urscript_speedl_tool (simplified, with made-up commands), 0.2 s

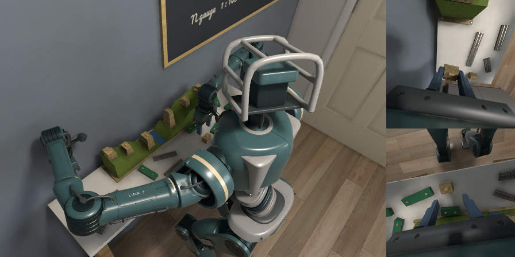R 81 950 841, 0 100 0, -63 0 -78, 56. L -404 889 547, -1 100 0, 66 0 -75, 33. Base. Camera 1034, 3 75 66, 100 -3 0

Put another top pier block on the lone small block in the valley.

right: speedl(in_tool([0.055, -0.040, 0.084, 0.01, 0.03, -0.03]), a=5)
right: rq_move(125)
left: speedl(in_tool([0.212, -0.022, -0.094, 0.01, -0.01, -0.11]), a=5)
left: rq_move(255)
set_base([0.000, 0.000, 0.00])
